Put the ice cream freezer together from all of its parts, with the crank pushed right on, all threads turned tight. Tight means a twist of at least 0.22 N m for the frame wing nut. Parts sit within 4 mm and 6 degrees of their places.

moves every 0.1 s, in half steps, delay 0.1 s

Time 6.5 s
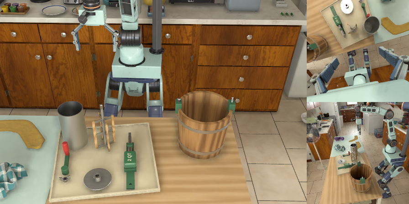C537 R446664557500600500400500504138e470612640

B513509506
hold
hold
hold
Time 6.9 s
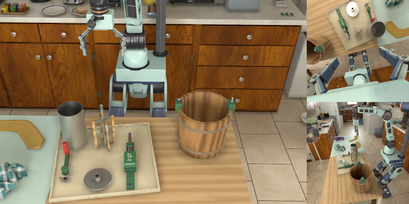C537 R453664550499600500400499502138e475612633

hold
hold
hold
R480522498499504501500
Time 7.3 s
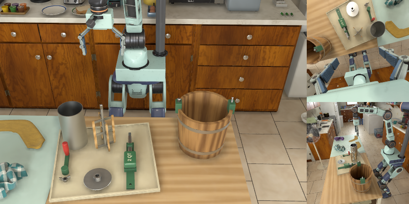C537 R452664551500600500400500502138e475612633

R457546493496510502500
R442560489492520503500
R435566488489526506500
R432570488487530507500
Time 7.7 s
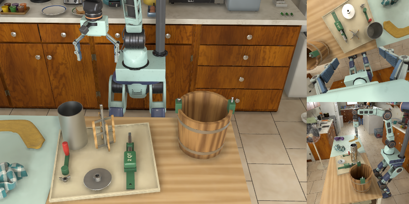C537 R445673549498600497401499510138e474612633

R432572488486530506500
R432572488485530505500
R433574489485530505500
R436574489485530505500
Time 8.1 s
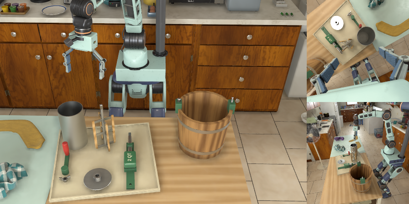C537 R430689546493599488405497532138e472613633

R439576489485528505500
R450572489486522503500
R464562491490516502500
R481538493
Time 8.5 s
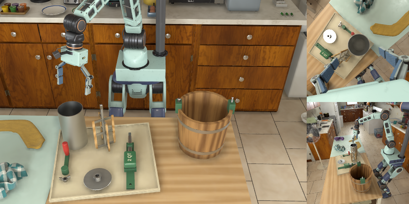C537 R417705544487597480414499551138e470614629

R493516499497502503500
R500504500
hold
hold
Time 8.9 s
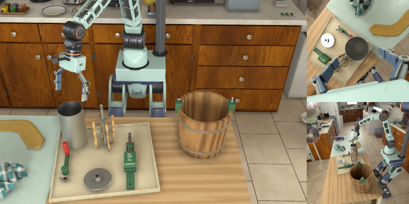C537 R414710543486596478416500554138e470614627

hold
R500500500
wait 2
R497520494
R494540489
R494550486
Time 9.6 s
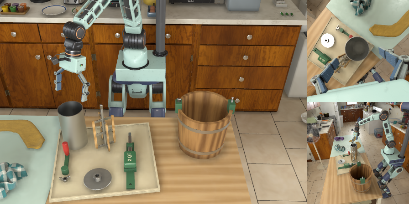C537 R414712543486596478416500554138e470615626

R495550487
R494550489
R493550487
R494544489
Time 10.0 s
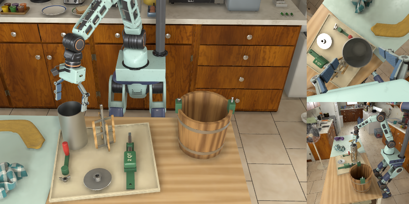C537 R413723540486597478416500554138e468618619

R495536490499500499500
R498520493
hold
R500500500
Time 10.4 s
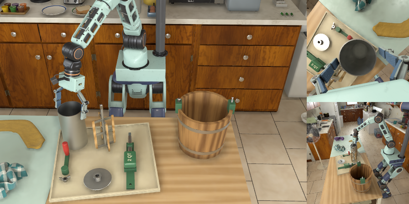C537 R412731538486597478416500554138e466620614

R501500501500500500460
R500500500500500500460
R500500500500500500460
R499500501500500500460
